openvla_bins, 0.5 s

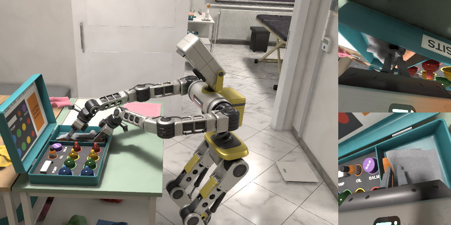R -523 127 1758, -64 75 18, -2 -25 97, 15. L -376 130 1769, -67 60 43, -1 58 -81, 16. Base. Camera 955, 5 -90 -43

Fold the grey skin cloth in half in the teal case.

128 128 121 128 128 128 35 128 129 120 127 128 127 35 128 128 128
